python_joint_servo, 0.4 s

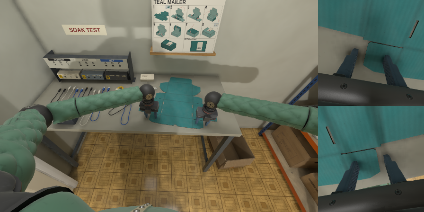R joints 68 44 -95 107 69 -72 65, 684 -154 14, 0 7 -100, 2 -100 -7, 50. L joints 49 44 -71 108 61 -84 60, 680 167 14, 0 -7 -100, 1 -100 7, 50. Torso joints 779. Base. Head 10 48. Camera 142 14 736, 65 12 -75, 18 -98 0
right.servo_j([1.179, 0.773, -1.660, 1.869, 1.202, -1.250, 1.134])
right.gripper.move(0.050)
left.servo_j([0.847, 0.769, -1.235, 1.880, 1.062, -1.471, 1.041])
left.gripper.move(0.050)
torso.move(0.779)
base.move(0.000, 0.000, 0.000)
head.move(0.183, 0.833)

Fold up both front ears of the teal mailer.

right.servo_j([1.173, 0.764, -1.658, 1.858, 1.200, -1.246, 1.141])
left.servo_j([0.847, 0.754, -1.237, 1.865, 1.060, -1.469, 1.039])
